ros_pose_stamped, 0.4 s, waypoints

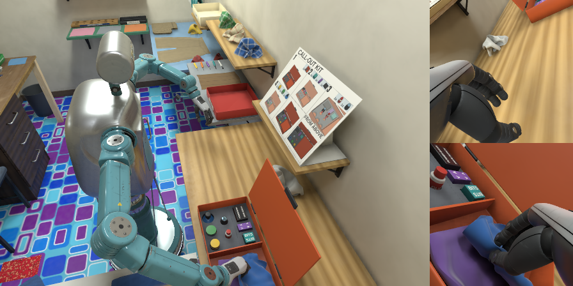R 400 -584 52, 19 7 -98, 93 32 21, 0, tips 16 43 123, 22 57 125, 5 56 125. L 438 205 128, 0 -13 -99, -64 76 -10, 40, tips 15 -20 124, 21 -74 125, 4 -74 125. Base. Camera 234 -949 1012, 17 73 -66, 97 -23 0
right_pose: {position: {x: 0.4004, y: -0.5843, z: 0.0521}, orientation: {x: 0.578, y: 0.810, z: 0.086, w: 0.058}}
right_gripper: {position: 0.0000}
right_thumb: {thumb_x: 0.0162, thumb_y: 0.0426, thumb_z: 0.1226}
right_index: {index_x: 0.0222, index_y: 0.0565, index_z: 0.1251}
right_middle: {middle_x: 0.0049, middle_y: 0.0562, middle_z: 0.1245}
left_pose: {position: {x: 0.4379, y: 0.2048, z: 0.1282}, orientation: {x: 0.338, y: -0.939, z: 0.063, w: 0.025}}
left_gripper: {position: 0.0397}
left_thumb: {thumb_x: 0.0152, thumb_y: -0.0196, thumb_z: 0.1240}
left_index: {index_x: 0.0210, index_y: -0.0743, index_z: 0.1250}
left_middle: {middle_x: 0.0039, middle_y: -0.0742, middle_z: 0.1252}
base: {forward: 0.0000, left: 0.0000, turn_left: 0.000}

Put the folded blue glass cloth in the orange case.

right_pose: {position: {x: 0.3849, y: -0.5848, z: 0.0383}, orientation: {x: 0.559, y: 0.824, z: 0.075, w: 0.048}}
right_thumb: {thumb_x: 0.0188, thumb_y: 0.0654, thumb_z: 0.1115}
right_index: {index_x: 0.0199, index_y: 0.0393, index_z: 0.1177}
right_middle: {middle_x: 0.0050, middle_y: 0.0483, middle_z: 0.1206}
left_pose: {position: {x: 0.4378, y: 0.2049, z: 0.1282}, orientation: {x: 0.338, y: -0.939, z: 0.063, w: 0.025}}
left_gripper: {position: 0.0400}
left_thumb: {thumb_x: 0.0156, thumb_y: -0.0199, thumb_z: 0.1240}
left_index: {index_x: 0.0210, index_y: -0.0736, index_z: 0.1249}
left_middle: {middle_x: 0.0040, middle_y: -0.0743, middle_z: 0.1251}
base: {forward: 0.0000, left: -0.0001, turn_left: 0.000}
